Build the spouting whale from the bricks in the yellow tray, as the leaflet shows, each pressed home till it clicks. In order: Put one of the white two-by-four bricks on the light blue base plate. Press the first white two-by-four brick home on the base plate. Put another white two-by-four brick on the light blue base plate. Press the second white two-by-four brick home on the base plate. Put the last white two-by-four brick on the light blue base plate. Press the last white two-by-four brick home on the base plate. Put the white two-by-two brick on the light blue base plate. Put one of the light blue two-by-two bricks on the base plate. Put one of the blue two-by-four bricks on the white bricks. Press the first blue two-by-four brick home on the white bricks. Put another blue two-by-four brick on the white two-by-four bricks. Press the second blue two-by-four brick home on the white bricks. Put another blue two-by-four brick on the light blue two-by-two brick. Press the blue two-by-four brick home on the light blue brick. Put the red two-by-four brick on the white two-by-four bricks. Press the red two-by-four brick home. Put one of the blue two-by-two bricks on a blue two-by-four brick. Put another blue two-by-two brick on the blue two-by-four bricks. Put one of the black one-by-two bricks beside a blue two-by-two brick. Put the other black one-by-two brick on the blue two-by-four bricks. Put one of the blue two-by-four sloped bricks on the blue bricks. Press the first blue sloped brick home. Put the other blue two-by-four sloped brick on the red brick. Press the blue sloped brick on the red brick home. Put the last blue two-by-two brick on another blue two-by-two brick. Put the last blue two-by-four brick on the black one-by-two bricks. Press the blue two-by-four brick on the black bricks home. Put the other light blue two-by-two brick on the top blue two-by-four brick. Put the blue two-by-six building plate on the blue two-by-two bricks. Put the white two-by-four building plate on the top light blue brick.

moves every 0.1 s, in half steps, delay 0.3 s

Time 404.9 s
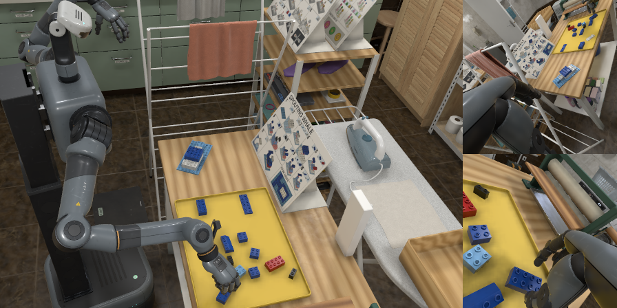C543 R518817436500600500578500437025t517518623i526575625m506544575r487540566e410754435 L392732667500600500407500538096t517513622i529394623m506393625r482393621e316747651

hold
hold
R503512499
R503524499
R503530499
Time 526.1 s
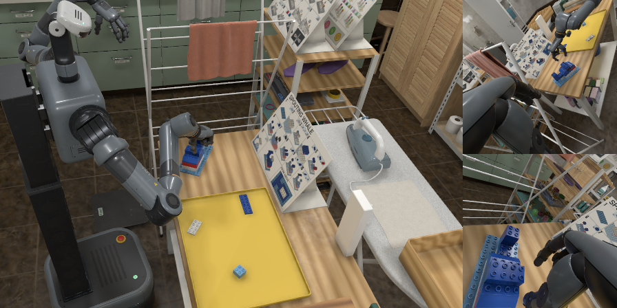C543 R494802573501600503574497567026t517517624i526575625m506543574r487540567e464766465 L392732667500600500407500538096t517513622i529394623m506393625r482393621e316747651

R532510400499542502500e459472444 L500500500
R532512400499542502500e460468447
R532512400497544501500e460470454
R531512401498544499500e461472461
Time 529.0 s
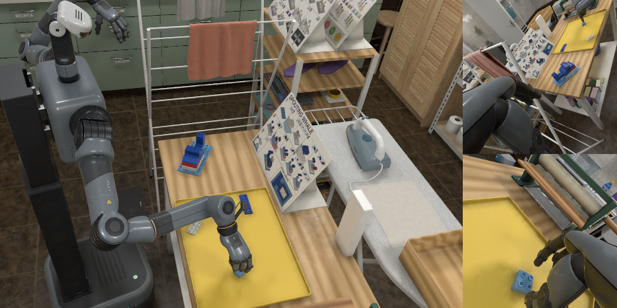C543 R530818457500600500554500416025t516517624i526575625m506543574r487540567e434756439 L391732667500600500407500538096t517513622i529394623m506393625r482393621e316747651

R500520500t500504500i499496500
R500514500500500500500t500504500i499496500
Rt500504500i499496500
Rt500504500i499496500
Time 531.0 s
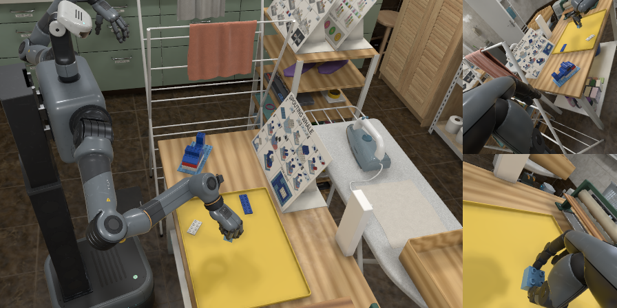C543 R518810491500600500589500455013t515525623i525567624m506544565r487541557e434751436 L392732667500600500407500538096t517513622i529394623m506393625r482393621e316747651

R468486596502456501500
R468486596502456501500e531504513
R466486597502456501500e536506518
R466486597502456501500e538512523
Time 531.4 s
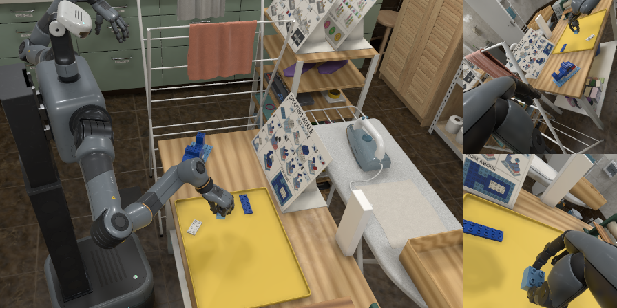C543 R511807513500600499599499488014t515525623i525566625m506545563r487542557e438751438 L391732667500600500407500538096t517513622i529394623m506393625r482393621e316747651

R467486598502456501500
R467486598502456501500
R466486597502454501500
R466486597502454501500
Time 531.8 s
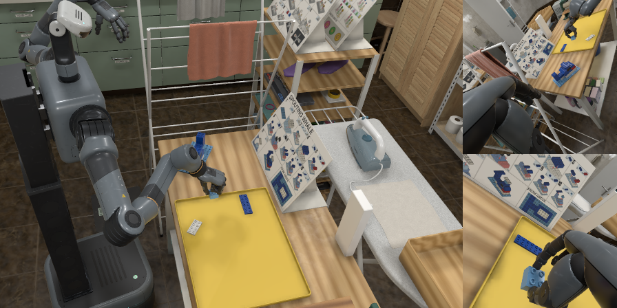C543 R504804531501600499598500517014t515525623i525566625m506545563r487542557e447754443 L391732667500600500407500538096t517513622i529394623m506393625r482393621e316747651

R466488597502456501500
R467488598502456501500
R467490598502456501500
R466492597502456501500e549516564
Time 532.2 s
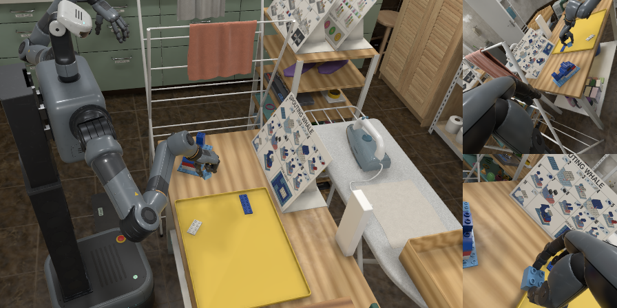C543 R496801553501600499587500550014t515525623i525566625m506545563r487542557e457760453 L391732667500600500407500538096t517513622i529394623m506393625r482393621e316747651

R466494595502454501500
R468498591502456501500
R476506571502468501500
R484514546502480501500
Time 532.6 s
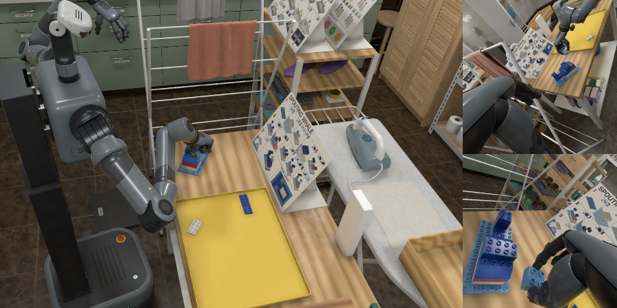C543 R489800574501600499565500576014t515525623i525566625m506545563r487542557e467764468 L391732667500600500407500538096t517513622i529394623m506393625r482393621e316747651

R492510521500490500500
R497502505
R502500501502500501500
hold
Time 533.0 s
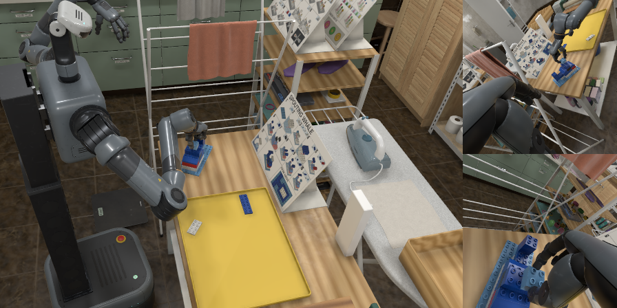C543 R484801588501600499546500589014t515525623i525566625m506545563r487542557e471766477 L391732667500600500407500538096t517513622i529394623m506393625r482393621e316747651

hold
R500506500502504501500
R500510500502508501500t505519495r500501500
R500510500
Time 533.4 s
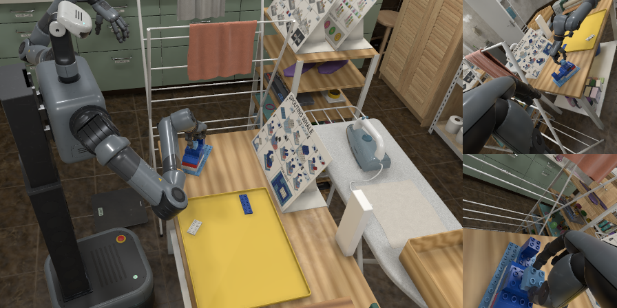C543 R484802588500600500546500589014t515525623i525566625m506545563r487542557e471766477 L391732667500600500407500538096t517513622i529394623m506393625r482393621e316747651

R500508500
R499508502
R500508500
R500508500
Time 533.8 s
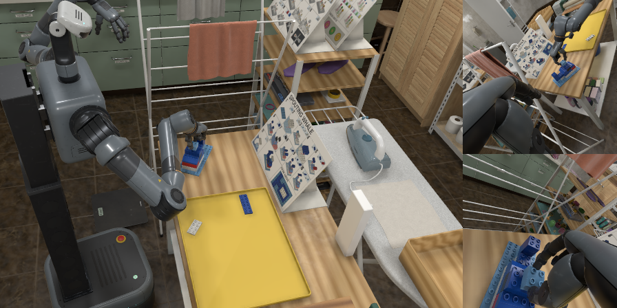C543 R484804588500600501549499587014t516525623i525566625m506545563r486543557e470768477 L391732667500600500407500538096t517513622i529394623m506393625r482393621e316747651

R501508498
R501512498500500500500
R501516498
hold
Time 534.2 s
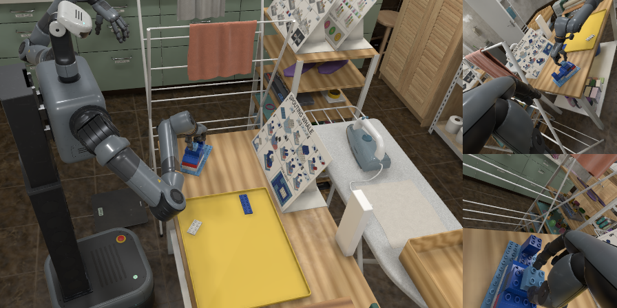C543 R484804589500600501549499587014t516525623i525566625m506545563r486543557e469768477 L391732667500600500407500538096t517513622i529394623m506393625r482393621e316747651

hold
hold
R501506498t505521494i498480492
R501498498i498479492
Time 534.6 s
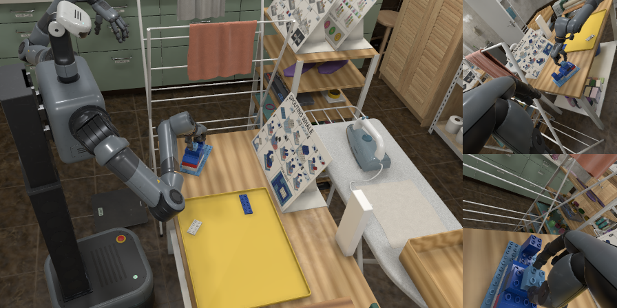C543 R484805589501600501549498587014t516525623i525566625m506545563r486543557e469768477 L391732667500600500407500538096t517513622i529394623m506393625r482393621e316747651

R501498498
R499498497500502500500
R499500497
R498504499
R500506500
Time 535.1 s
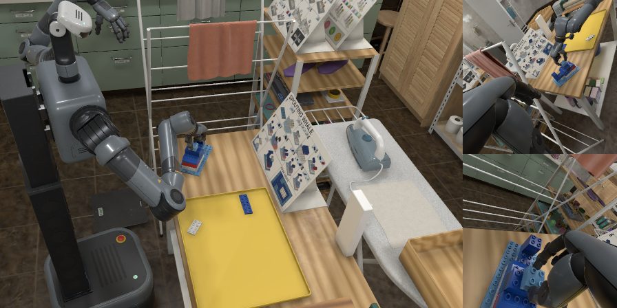C543 R484804588500600501550499587014t516525623i525566624m506545563r486543557e469768477 L392732667500600500407500538096t517513622i529394623m506393625r482393621e316747651

R500508500
R500512500
R500516500
R500516500
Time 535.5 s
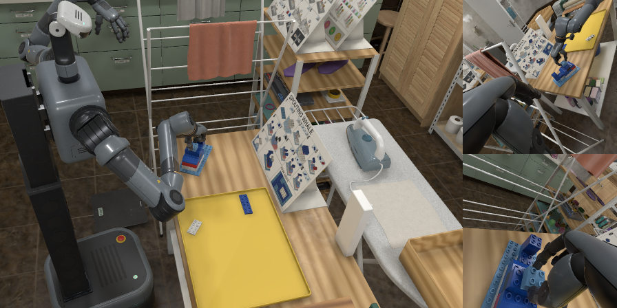C543 R484805588500600501550499587014t516525623i525566624m506545563r486543557e469769476 L391732667500600500407500538096t517513622i529394623m506393625r482393621e316747651

hold
hold
R500512500t506529490i498474489
R500516500t506530489i498472488
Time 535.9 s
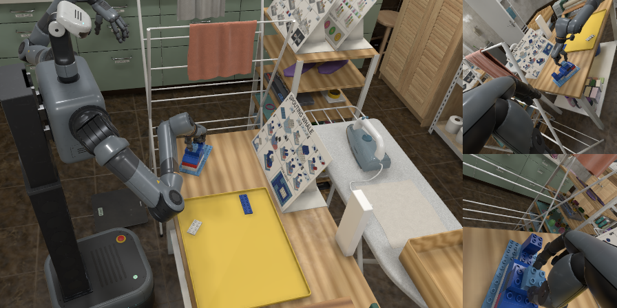C543 R484806588501600501550499587014t516525623i525566624m506545563r486543557e469769477 L391732667500600500407500538096t517513622i529394623m506393625r482393621e316747651

R500520500
R500524500
hold
Rt504530490
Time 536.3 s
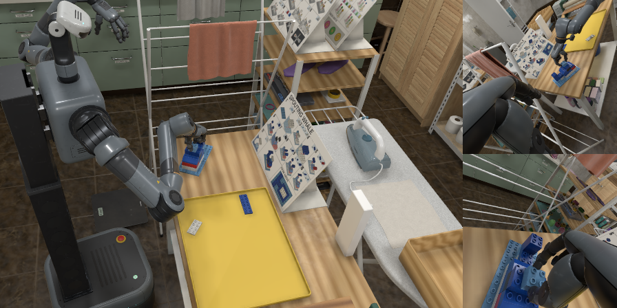C543 R484806588501600502550498587013t516526623i525566624m506545563r486543557e468769477 L391732667500600500407500538096t517513622i529394623m506393625r482393621e316747651

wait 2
R500512500t503515496i499485495
R500502500t501500500i500499500
R500500500t500499500i500501500
R500496500t500499500i500501500
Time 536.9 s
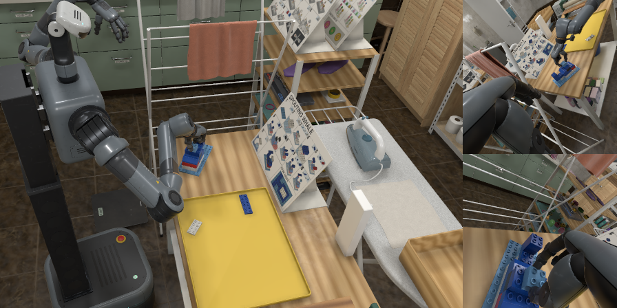C543 R484806588501600502550498586013t515526623i525566624m506545563r486543557e468769477 L391732667500600500407500538096t517513622i529394623m506393625r482393621e316747651

R500484500t500499500i500502500
R500470500t500498500i500502500
R500464500t501496500i500505500m500499504r500499504
R501468498m500499507r500499505
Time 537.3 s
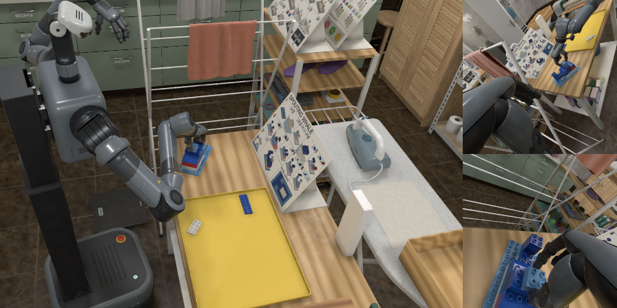C543 R484804589500600501550499587017t515523623i525568624m506545563r486543557e469769477 L391732667500600500407500538096t517513622i529394623m506393625r482393621e316747651

R501482498t501498501m500499508r500499505
Rt501499501m500500506r500499505 L501500498
Rm500500504r500499504
Rr500499504
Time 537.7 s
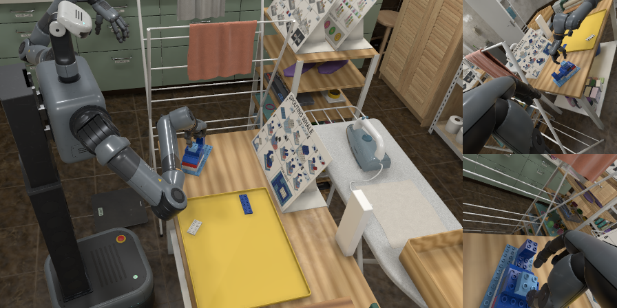C543 R484798588500600501550499587022t515519623i526572624m506543569r487542561e471767477 L391732667500600500407500538096t517513622i529394623m506393625r482393621e316747651

R499500502m500500502 L499500502
Rt501501500
Rt501500500i500502501
Rt500493501i501510502
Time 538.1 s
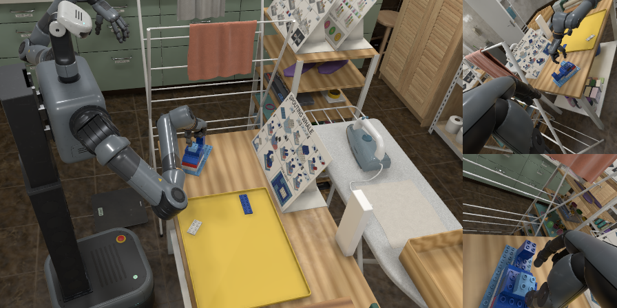C543 R484798588500600501550499587023t516519624i526573624m506543574r487540566e471767477 L392732667500600500407500538096t517513622i529394623m506393625r482393621e316747651

Rt500481501i502519502
Rt500474499i502526499
Rt500476497i502521497
hold
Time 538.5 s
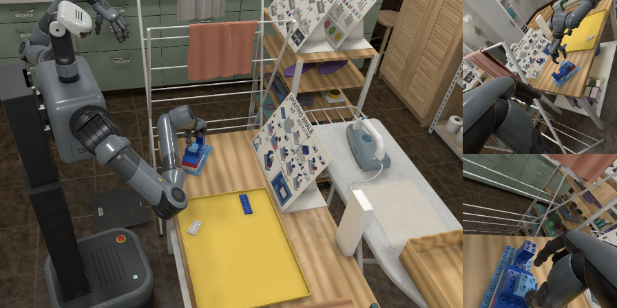C543 R484798588500600501550499587030t517515625i527580626m506543575r487540567e471767477 L391732667500600500407500538096t517513622i529394623m506393625r482393621e316747651

hold
hold
hold
R513490487500506500500t500505502i499496501
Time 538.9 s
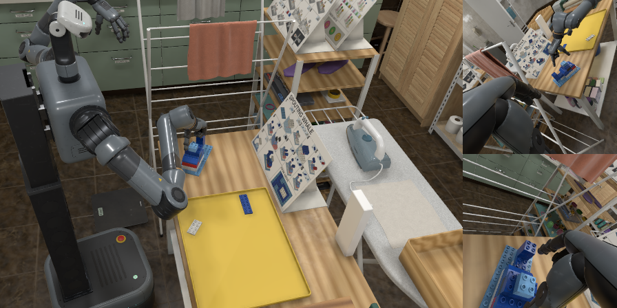C543 R484798588500600501550499587069t516487622i529603625m506543575r487540567e471767477 L391732667500600500407500538096t517513622i529394623m506393625r482393621e316747651

R530482470500516500500t500511502i499490501e500482478
R550492449500526500500i499490500
R568506431500536500500t500499500i500502499
R576518424500540500500t500492498i501513497
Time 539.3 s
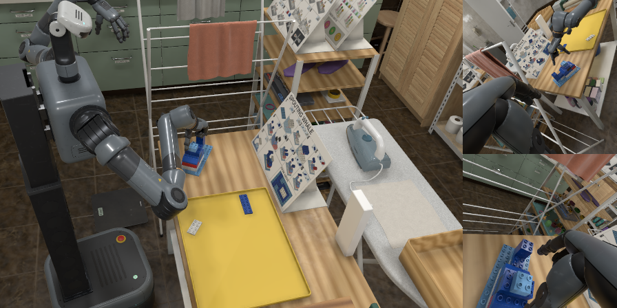C543 R487796585500600501555499584062t516491623i528597626m506543575r487540567e471765475 L391732667500600500407500538096t517513622i529394623m506393625r482393621e316747651

R576524424498540499500t500498500i500503500
R575530425498540499500t500507500i499488496
R573536429500540500500t501513500 L500500500
R571540428500540500500t500512496i499489492e483496476
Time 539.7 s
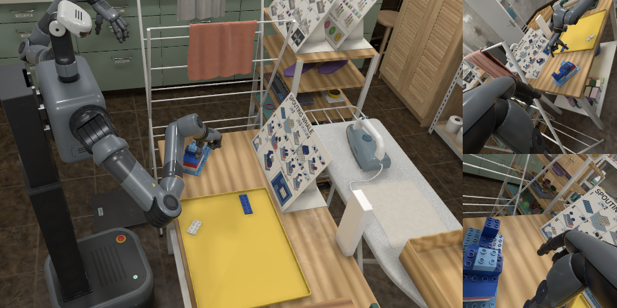C543 R505800567500600501579499561063t516492623i528599625m506543575r487540567e466763464 L391732667500600500407500538096t517513622i529394623m506393625r482393621e316747651

R571542428498538499500t500511490i499490487
R571542428498538499500t500512485i499489489
R571544428497538501500t500510488i500497493
R570544430498538499500t500503494i500498498
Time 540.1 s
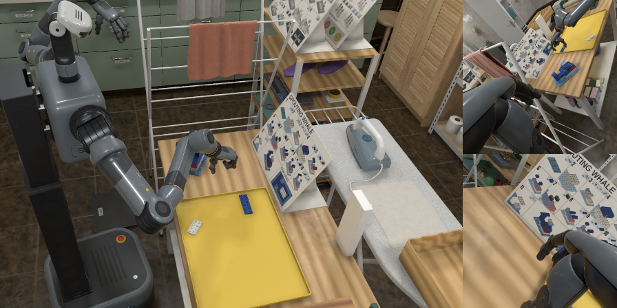C543 R521808551500600501594500535035t517509617i527579613m506543575r487540567e461762459 L391732667500600500407500538096t517513622i529394623m506393625r482393621e316747651

R564546434498536499500t500503498
R549542451500526500500i499495499m500500499r500500499
R531536469500516500500i500499500m500501500r500499500
R513522487499508497500r500499500
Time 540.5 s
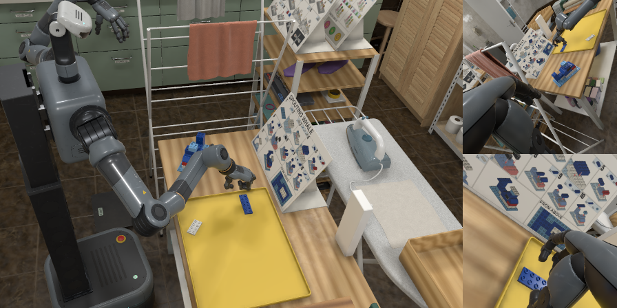C543 R534817537500600500599501511027t517516608i527576609m506543575r487540567e459765459 L391732667500600500407500538096t517513622i529394623m506393625r482393621e316747651

Rr500500501
R498500499r500501500
hold
R500502500
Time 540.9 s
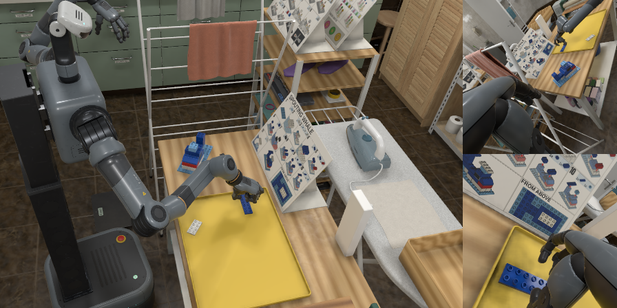C543 R538822533500600500600500503025t517518608i527575609m506544575r487540567e458767460 L392732667500600500407500538096t517513622i529394623m506393625r482393621e316747651

R497510501e502498501
R496520500
R498526499
R498530499t500503500i500497500
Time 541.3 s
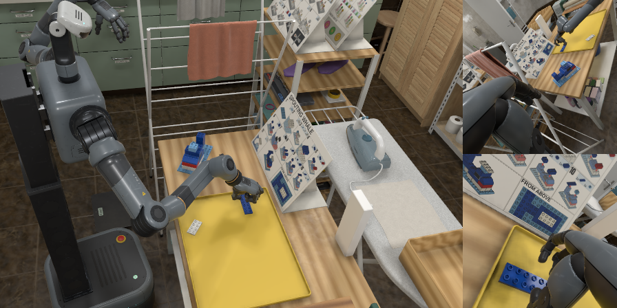C543 R538823533500600500600500503025t517518608i527575609m506544575r487541567e458766460 L391732667500600500407500538096t517513622i529394623m506393625r482393621e316747651

R500526500t500505500i500495500
R499520502
R500512500500502500500t500503500i500495500
Ri500495500
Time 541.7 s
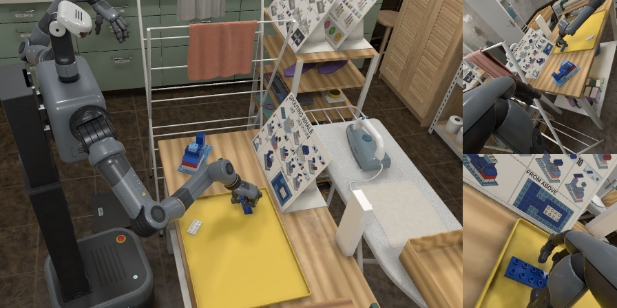C543 R538830533500600500600500503020t517521608i526571609m506544575r487541567e457768461 L391732667500600500407500538096t517513622i529394623m506393625r482393621e316747651

Rt500502500i500501500
Rt500502500i500502500
Rt500503500
Rt500504500
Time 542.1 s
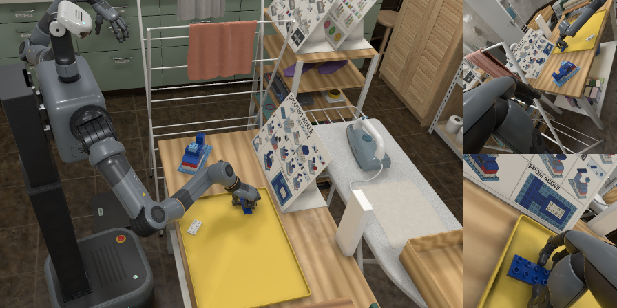C543 R538831533500600500600500502016t517524608i526569609m506544575r487541567e457769461 L391732667500600500407500538096t517513622i529394623m506393625r482393621e316747651

hold
Rt500502499i500497499m500500499
Ri499496499m500500498r500500498
R500494500m500500497r500500497
R500476500i500496499m500499497r500500497
R496454509500496500500t501504499i500496499r500500498
